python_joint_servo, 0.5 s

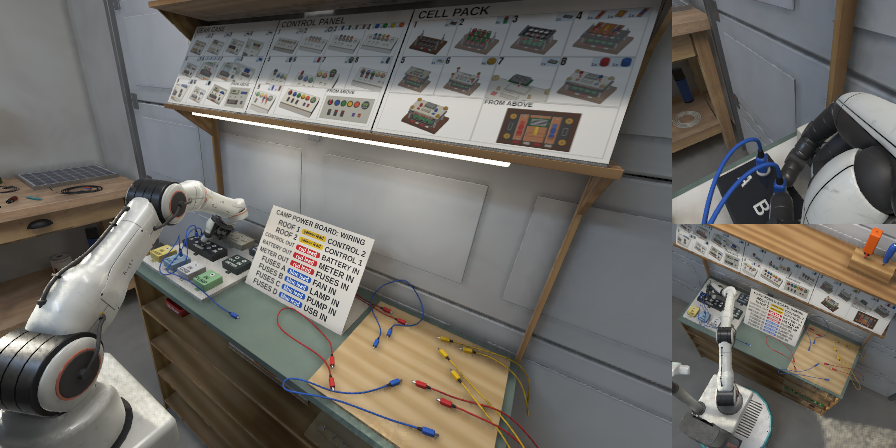R joints -26 55 63 -105 -50 152, 680 524 48, -37 47 -80, 78 63 1, 1, tips 24 49 154, 26 79 157, 9 64 89, -14 61 79, -31 60 72. Torso joints 488. Base. Camera 11 -547 662, 78 48 -40, 55 -83 6
arm.servo_j([-0.455, 0.966, 1.106, -1.826, -0.877, 2.648])
arm.gripper.move(0.001)
arm.move_thumb(0.024, 0.049, 0.154)
arm.move_index(0.026, 0.079, 0.157)
arm.move_middle(0.009, 0.064, 0.089)
arm.move_ring(-0.014, 0.061, 0.079)
arm.move_little(-0.031, 0.060, 0.072)
torso.move(0.488)
base.move(0.000, 0.000, 0.000)

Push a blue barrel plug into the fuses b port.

arm.servo_j([-0.427, 0.923, 1.132, -1.812, -0.880, 2.636])
arm.gripper.move(0.012)
arm.move_thumb(0.024, 0.044, 0.154)
arm.move_index(0.025, 0.091, 0.156)
arm.move_middle(0.009, 0.063, 0.097)
arm.move_ring(-0.014, 0.059, 0.084)
arm.move_little(-0.031, 0.058, 0.077)
